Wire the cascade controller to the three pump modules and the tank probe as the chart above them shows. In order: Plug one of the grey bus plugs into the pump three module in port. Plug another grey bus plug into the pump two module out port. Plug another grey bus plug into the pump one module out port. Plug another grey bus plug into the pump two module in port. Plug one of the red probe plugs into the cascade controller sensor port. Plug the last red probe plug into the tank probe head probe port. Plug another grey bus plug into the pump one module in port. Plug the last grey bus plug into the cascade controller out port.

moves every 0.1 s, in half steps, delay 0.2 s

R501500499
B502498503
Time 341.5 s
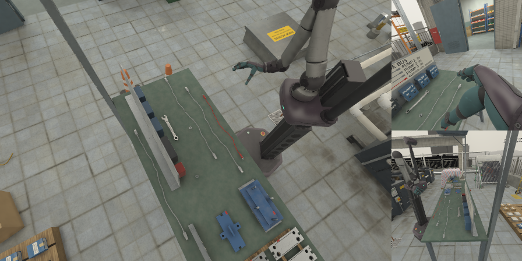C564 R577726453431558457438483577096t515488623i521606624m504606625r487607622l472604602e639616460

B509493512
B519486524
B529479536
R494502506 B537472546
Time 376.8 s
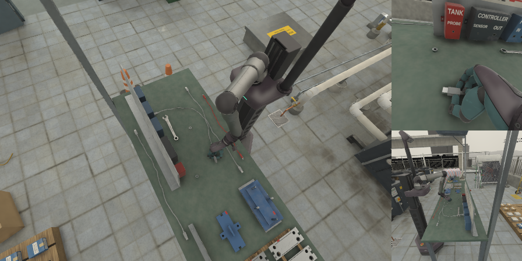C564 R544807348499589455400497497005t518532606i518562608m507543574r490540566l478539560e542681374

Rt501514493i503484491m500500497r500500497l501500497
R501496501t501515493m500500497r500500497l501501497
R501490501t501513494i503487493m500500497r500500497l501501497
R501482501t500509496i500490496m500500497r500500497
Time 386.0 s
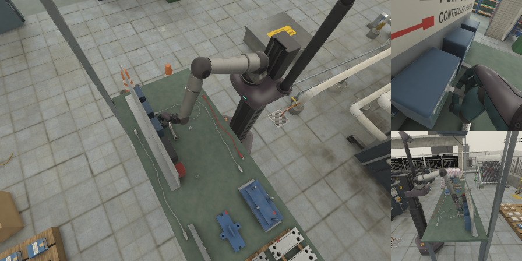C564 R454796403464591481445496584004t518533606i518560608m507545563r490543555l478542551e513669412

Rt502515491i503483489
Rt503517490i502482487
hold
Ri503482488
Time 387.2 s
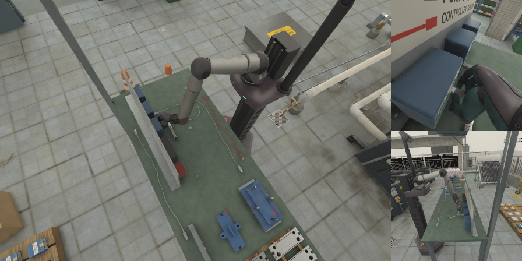C564 R453796402464591480445496583003t518534606i518560608m507545563r490543556l478542551e513669412

R492496497
R490496496500500500500
R489496494
R487494496
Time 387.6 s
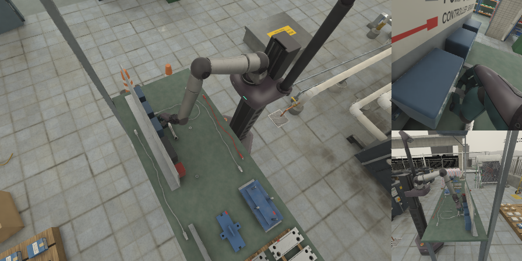C564 R453796402464591481445496584003t518534606i518560608m507545563r490543556l478542551e513669412

R487494496
hold
hold
R490496496
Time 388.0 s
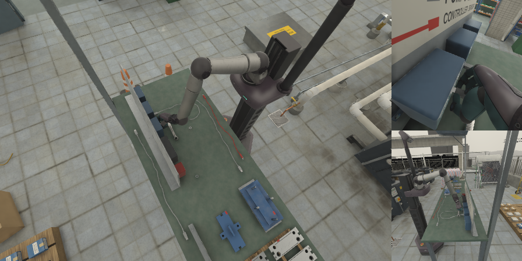C564 R453796402464591481445496584003t517535606i518561608m507545563r490543556l478542551e513670412

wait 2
R496496499t503516491i504482490
R500498503t500499500i500499500
R503500503499506501500t500498500i500502500
R508500506499514501500t500496500i499504500
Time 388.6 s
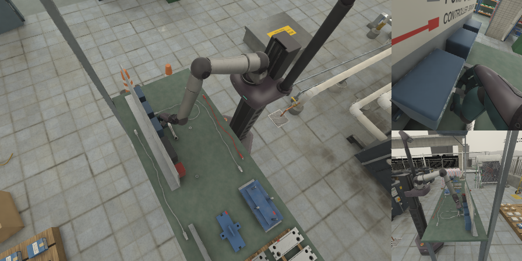C564 R453796402464591480445496584004t516534606i518560609m507545563r490543556l478542551e513670412

R530500518499520501500i500503500
R551500531497522503500
R548500531497522503500t501500500i500500499m500499504r500498503l501498502
R533500521497520503500t501500500m500498507r500497504l500499502
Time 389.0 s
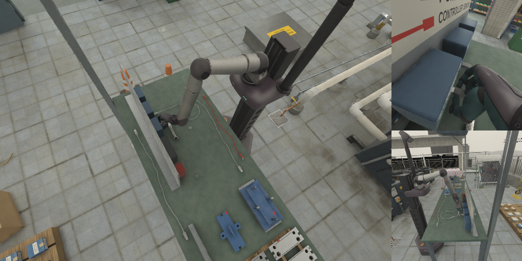C564 R457796404461590483454496589009t516530606i518564609m507545563r490543556l478542551e513669412

R514500508499516501500m500498507r500498507l500499504
Rm500500506l500499503
R503500503m500500505r500500504l501498504
Rt500505500i500495500r500500503l501499505
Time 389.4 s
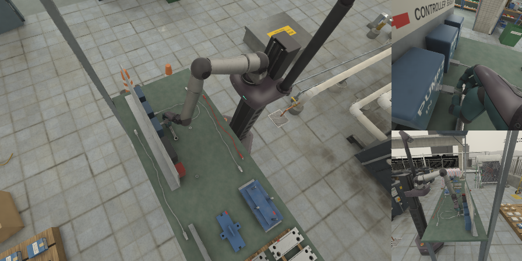C564 R459796406459590485461497592008t517531606i518564608m507543571r490540563l478540555e513669411

hold
Ri500495500
Ri500495500
R500498500i501495500
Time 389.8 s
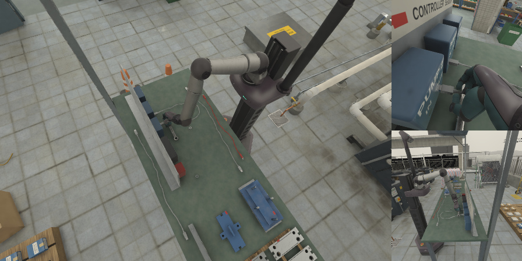C564 R460796406459590486461497592001t517535606i518559608m507543574r490540566l479539560e513669411

Rt500501500i501495500
Rt500502500i501495499
Rt500499500i500499499
Rt501503498i501496497r500500499l500500499
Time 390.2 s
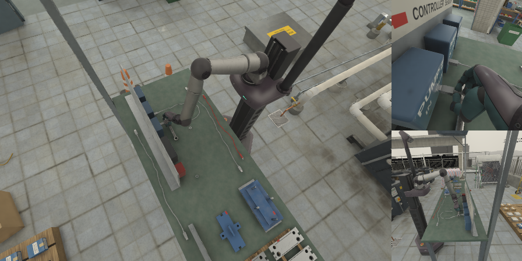C564 R459796406459590486461497592000t517536607i519554609m507543574r490540566l479539560e513669411

Rt501507496i501492495m500500497r500500497l500500497
Rt502510495i502490494l501500497
Ri502491495m500500497r500500497
R499498501t501506497i501494497m500500497r500500497l501501498
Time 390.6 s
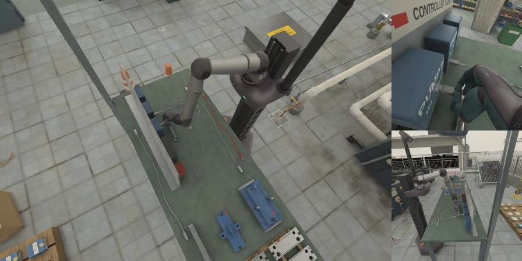C564 R459796406459590486461497592000t517536606i519553607m507543572r490540563l479540557e513669411

R496498499t501504498i501496498m500500497l500500498
R492496497m500500497r500500497l500500498
R489496492t501505498i501495498m500500497r500500497l500500498
R486494489t502506497i501494497m500500497l500501498
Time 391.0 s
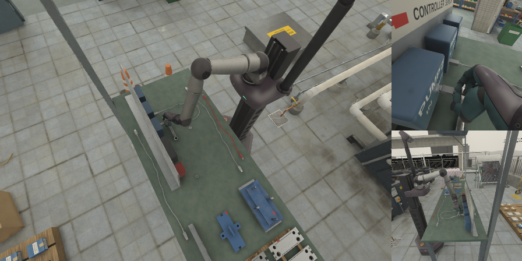C564 R459796406459590486461497592000t517536606i519553608m507543568r490540560l479540555e513669411

R483494486t502507497i501493497m500500497r500501498l500501498
R479494484t502508496i501492496l500501498
R477494486t503509496i502491495m500501498r499501498
R482496490r499501499l500501499
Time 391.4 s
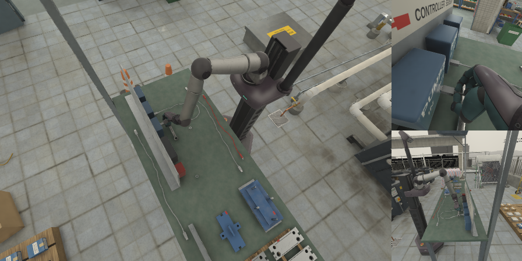C564 R458796405459590486462497592000t516536606i519553608m507544564r491541558l478541552e513670411

hold
Rr500502499
R489496494
R496498499
R503498503
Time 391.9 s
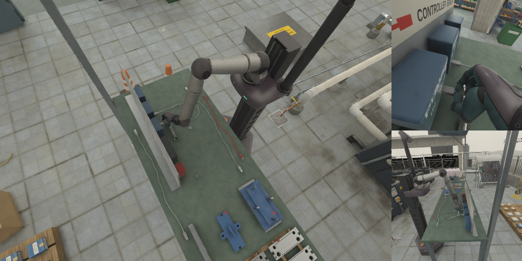C564 R458796405459590486462497592000t516536606i519553608m507544563r490542556l478542551e513670412

R507500504
R507500504
hold
hold
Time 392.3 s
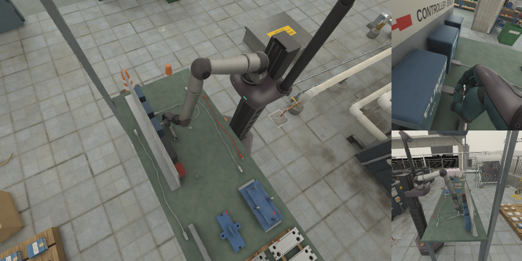C564 R458796405459590486461497592000t516536606i519553608m507544563r490543556l478542551e513669411

Rt501507497i501493497m500501499
Rt501505498i501496498
R504498504i501495498
Rt501507497i501494497
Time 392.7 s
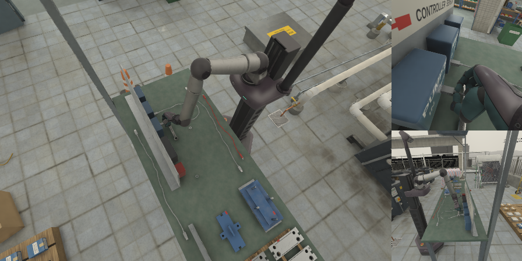C564 R458796406459590486461497592000t517536606i519552608m507545563r490543556l478542551e513669411

Rm500500501
Rt501504498i500498498m500499503r500499502l501499501
Rt501498500i500506499m500497505r500499504l501499503
Rt501494501i499511500m499499507r500497507l500498504
Rt500493501i499512500r500498507
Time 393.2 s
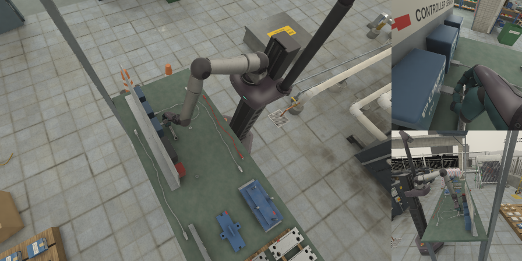C564 R459796406459590486461497592000t518536607i519554608m507544565r490542558l479541552e513669412

Rt500495500i499507500m500500506r500499505l501498504
Rm500500505r500500502
Rr500500502
R501496501l500500502
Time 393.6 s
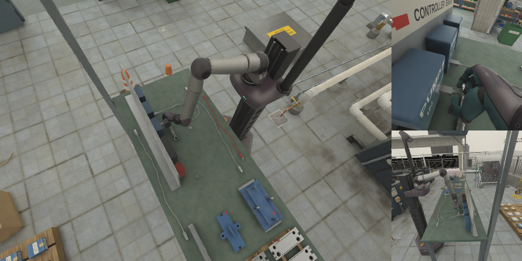C564 R459796406459590486461497592010t518529607i518565607m506543574r490540565l479539558e513669412

R507484504
R516470510499502501500
R533456524499512501500
R547448541500524500500
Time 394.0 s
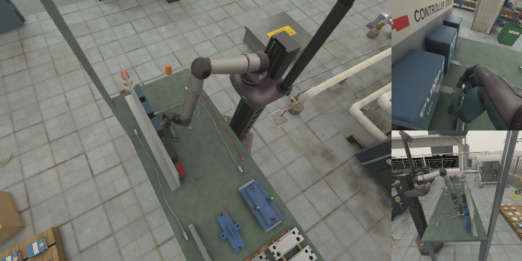C564 R460793407458590486462497592010t518529607i518565607m506544574r490540566l479539559e514667412

R558458569500534500500
R565474593500540500500
R569490612500542500500
R571496622500544500500
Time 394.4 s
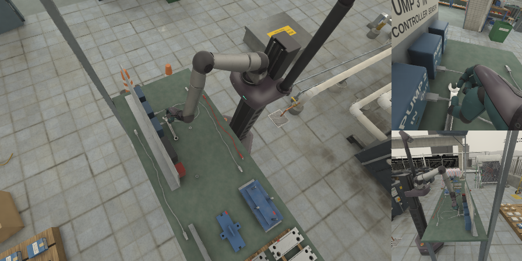C564 R467788415457590492475497597010t518529607i518565607m506544574r490540566l479539559e515660415

R569500623500544500500
R568504624500544500500t500499499i500501500
R569510623500546500500
R568514622500546500500
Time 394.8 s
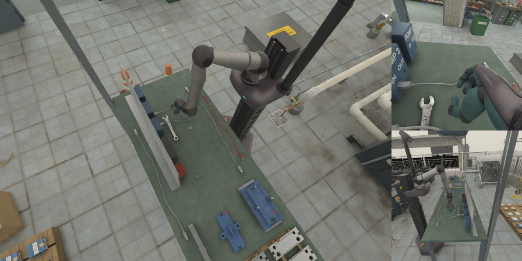C564 R479788436456590503502497600011t518529606i518566608m506544574r490540566l479539559e514658420

R568518619500548500500
R566522617501550499500
R565526616501550499500
R564530615500550500500
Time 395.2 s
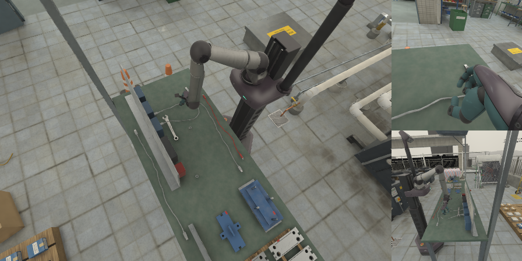C564 R490791455458590515527497596011t518528606i518566608m506544574r490540566l479539559e511659428

R562530610500548500500
R561528603500546500500
R548522585500538500500
R537518565500528500500
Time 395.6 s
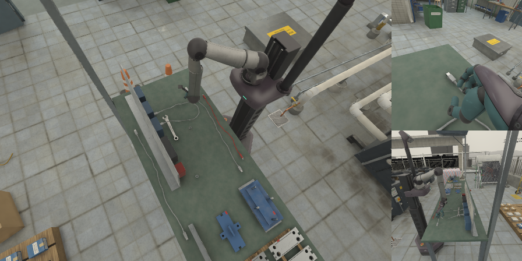C564 R498795470462590524548497588011t518528606i518566608m506544574r490540566l479539559e508663437

R521510538500518500500
hold
hold
R504500501
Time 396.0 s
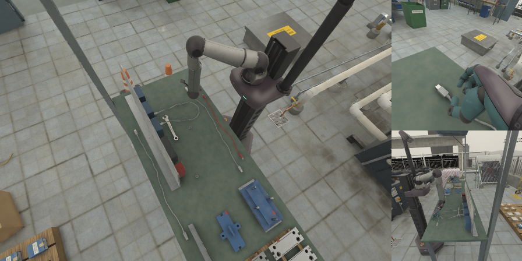C564 R503797478466590528559497581011t518528606i518566608m506544574r490540566l479539559e507666443

hold
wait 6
R487510510500496500500
R476522518500492500500
R467534524500490500500
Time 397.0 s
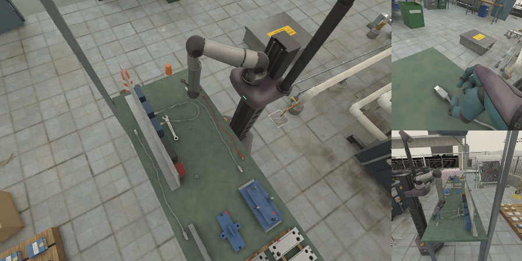C564 R503797479466590528559497581011t518528606i518566608m506544574r490540566l479539559e507666443

R470540524501490501500
R477542517
R486540511
R494528506500498500500
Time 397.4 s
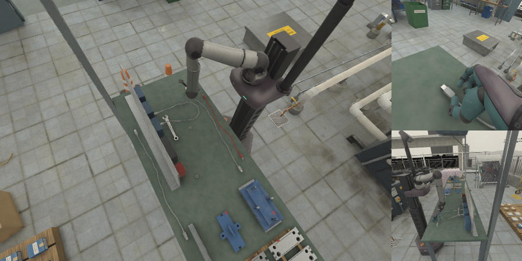C564 R498803482464589527555497583011t518528606i518566608m506544574r490540566l479539559e505672444

hold
R501506501
hold
Rt499504501i500495500
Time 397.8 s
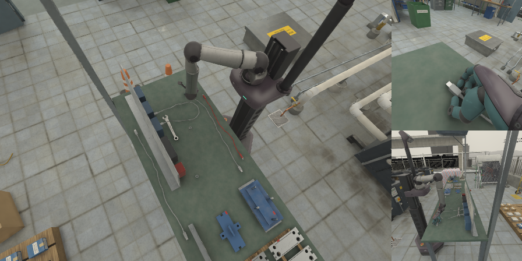C564 R497807483464589527554497584011t518528606i518566608m506544574r490540566l479539559e505675444

hold
Rt499504501i500495500
Ri501495500
Rt499499500i500499500
Rt500505497i501494496m500500498r500500498l500501499
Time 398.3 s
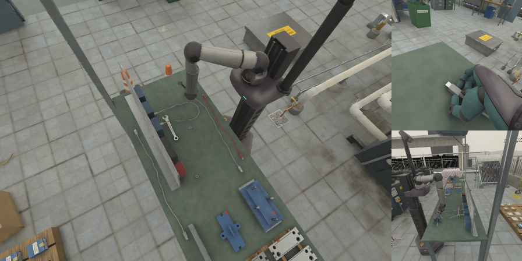C564 R497807482464589527554497584006t518532606i518561608m506544574r490540566l479539559e505675444

Rt501512494i502488492m500500497r500500497l500500498
Rt502517491i504484490m500500497r500500497l501500497
R501498501t501514493i503486492m500500497r500500497l501501497
R501492501t501516492i503485491m500500497r500500497l501501497
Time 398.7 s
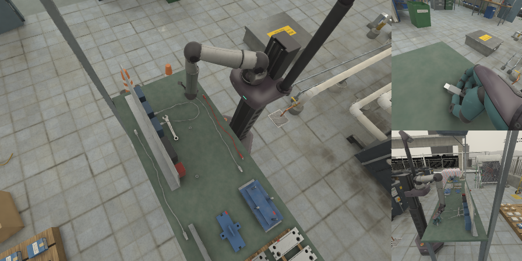C564 R497807483464589527554497584004t518533605i518560607m506544572r490540564l479539557e505676444

R501484501t500512494i502488494m500500497r500500497
R501468501t500507496i501492496m500500497r500500497l500500498
R503458500t500505497i501494497m500500497r500500497l500500498
R503464500m500500497l500500498
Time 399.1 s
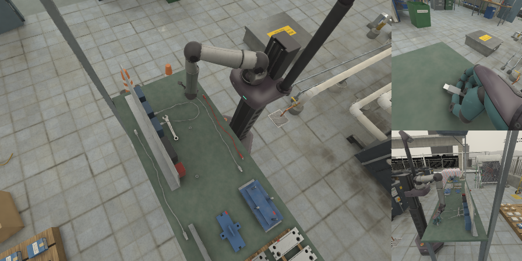C564 R497805483464589527554497584003t518533606i518560607m506544568r490540560l479540554e505674444

Rm500500497r500501498l500501498
R501490501
Rt500508496i501491496m500501498
Rr499501499l500501499
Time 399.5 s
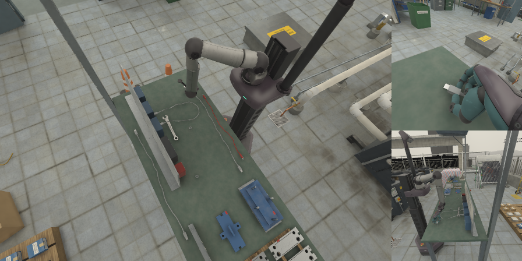C564 R497801483464589527554497584003t518533606i518560607m506544565r490540558l479540552e506669444

hold
hold
Ri502491496r500502499
hold
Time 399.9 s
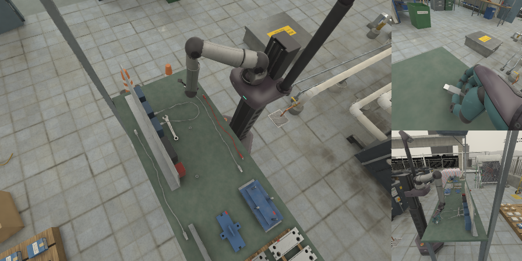C564 R497800483464589527554497584004t518533606i518560608m506545563r490541557l478542551e506669444

hold
hold
hold
R486486497500494500500
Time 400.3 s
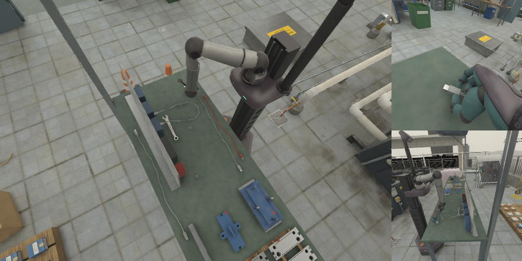C564 R497800483464589527554497584004t518533606i519559608m506545563r490543556l478542551e506669444

R466474494500486500500
R435458489500474500500
R412452486500464500500
R405456484501456501500
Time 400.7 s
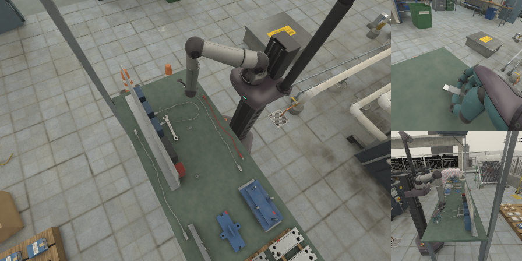C564 R493798482463590525549497587004t518533606i519559608m506545563r490543556l478542551e507666444

R407466486501452501500
R412478486501450501500
R412486486500450500500
R412494486500450500500
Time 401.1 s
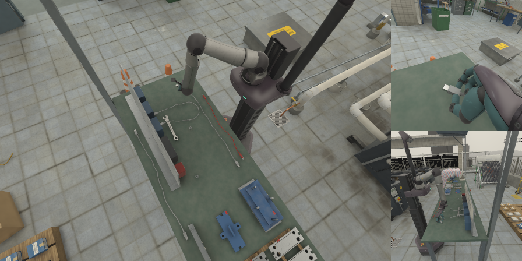C564 R479792480458589517530496595004t518533606i519559608m506545563r490543556l478542551e508662442

R414498487500450500500
R414502487501450501500
R414502487501450501500t502510495i502489494
R414502487500450503500t502512494i502487493
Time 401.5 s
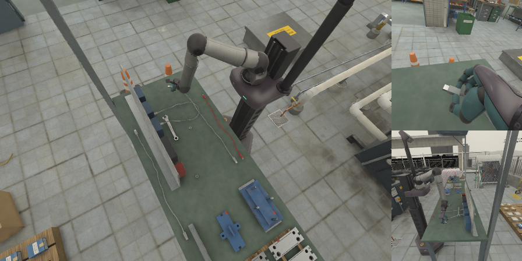C564 R464791477456590504500496600004t518533606i519559608m506545563r490543556l478542551e508662441

R414502487499450501500t502514493i502486491
R414502487500450500500t502516492i501484490
R414500487500452500500t503518490i503483489
R417502484501452501500t502519489i504482488
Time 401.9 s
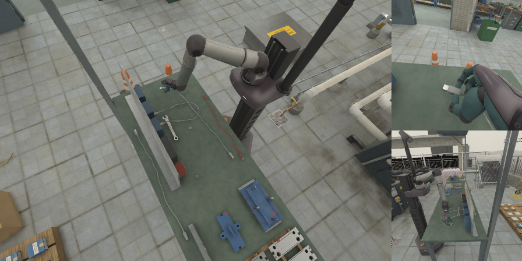C564 R450792474456589492474496596004t518533607i518559608m506545563r490543556l478542551e507665444

R418504483501454501500
R419510476500464503500
R421512472499476501500
R431514470
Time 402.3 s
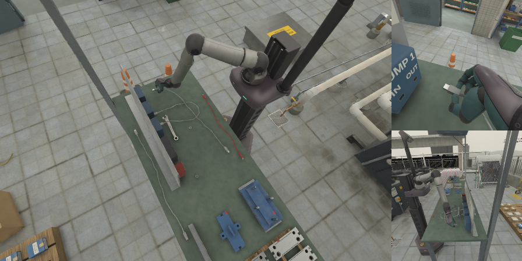C564 R438793472459589483453495588004t518533607i518559608m506545563r490543556l478542551e506669449

R443510472500494500500
R465506479t502515492i503486491m500501499
R482502487t501510494i502490494r500501499
Rt501508496i502491496
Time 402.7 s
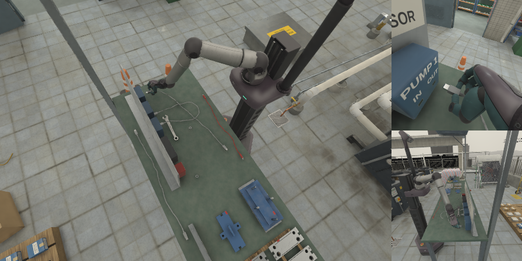C564 R427795468460589479447496584004t519533607i518559608m506545563r490543556l478542551e505674445

Ri501491495
hold
hold
hold
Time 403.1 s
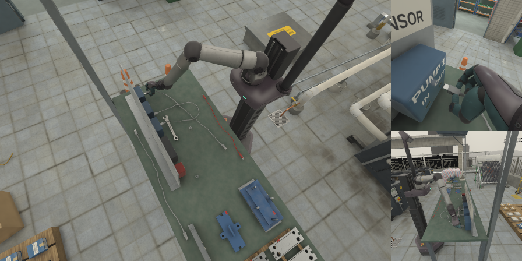C564 R425796467460589479446496584004t519533607i518559608m506546562r490544555l478542551e505675444

R500498500500496500500
R497496500500492500500
R494496500500490500500
R493496499500490500500
R492498494
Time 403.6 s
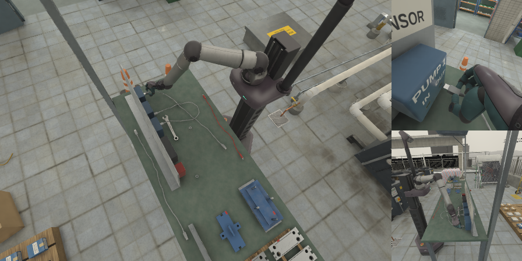C564 R425796467461589478445496583004t519533607i518559608m506546562r490544555l478542551e505675446

R490498493
R489498492
R489498492
R489498492
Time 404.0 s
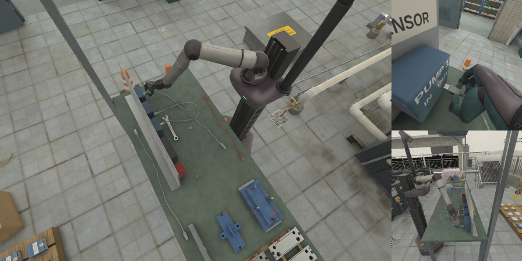C564 R423795466461589477442496581004t519533607i518559608m506546562r490544555l478542551e505676447

R487496490
Rt501510495i502490494
R493498493t501512494i503488493
Rt501514493i503486492
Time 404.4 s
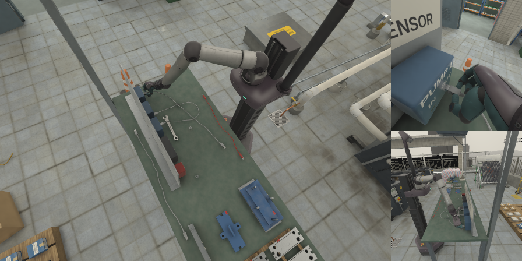C564 R422795465462589477442496581004t519533606i518559608m506546562r490544555l478542551e504677445

Rt502516491i503484490
Rt502518490i502483489
R500498497t503519489i504482488
Rm500499500
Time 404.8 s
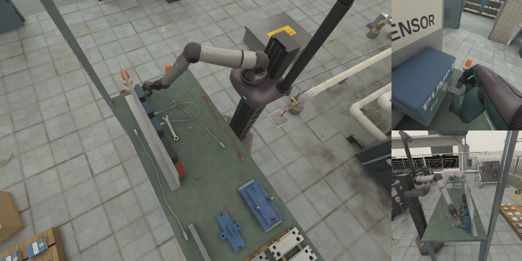C564 R421795465462589477442496581004t518533606i518559608m506546562r490544555l478542551e504677444

Rt502514492i503486491
R501498499t501505498i501495498m500500501
R503498500500502500500t500499500i500501500m500501500
R504498501500508500500t500497500i499503500
R508498503500516500500t500497501
R518500510500522500500t500498500
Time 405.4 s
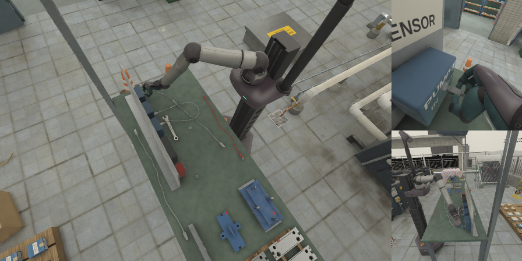C564 R421795465461589478443496582007t518531606i518561608m506546562r490544555l478542551e504677443

R530502516500526500500i500501500
R528502517500528500500t500501500i500502500m500499505r500498504l500499504e504508453
R520502511499528499500t499501500i500501500m500498507r500499503l500499503e506512449
Rm500499506r500499505l501498505e504512462
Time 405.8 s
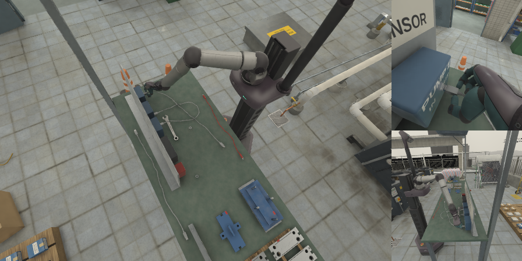C564 R424796466459589482453496588009t518530607i518563608m506546563r490543556l478541551e505678436

Rm500500506r500499503l500500503
R504498501500504500500m500499505r500497504l500500503
R504498501t500505500i501495500m500499504r500498505l500499504
hold
